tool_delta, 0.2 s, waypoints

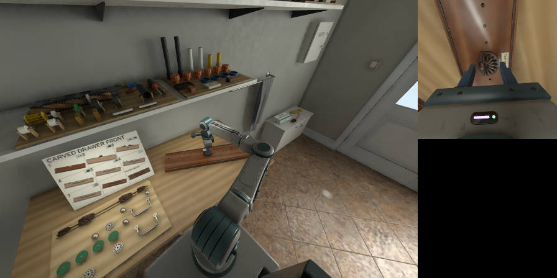R -14 708 675, 0 100 0, -20 0 98, 54. Base. Camera 771, 0 67 75, 100 0 0

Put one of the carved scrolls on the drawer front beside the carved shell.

R531486479501500498497 B500500500
